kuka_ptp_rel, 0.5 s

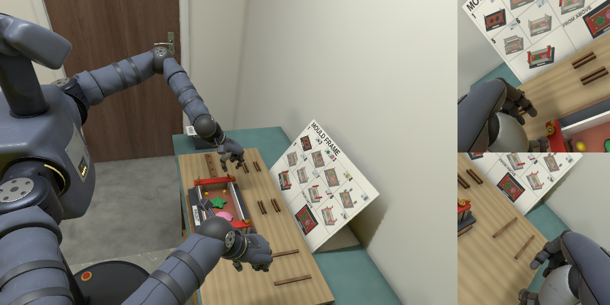R joints 92 74 -96 117 67 -55 39, 518 -305 184, 0 0 -100, 98 20 0, 18, tips 15 24 124, 15 70 125, 6 44 74, -10 40 67, -21 39 60. L joints 103 28 -117 103 57 -66 96, 583 102 143, 0 1 -100, -99 -15 0, 18, tips 15 -24 124, 15 -70 125, 7 -43 74, -10 -40 66, -22 -39 60. Torso joints 713. Base. Camera 328 -667 847, 23 75 -62, 97 -24 7

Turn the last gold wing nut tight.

L: PTP_REL {A1 -1.89, A2 0.11, A3 -0.54, A4 -0.32, A5 -2.63, A6 1.40, A7 0.32}
L: GRIP(17.6)
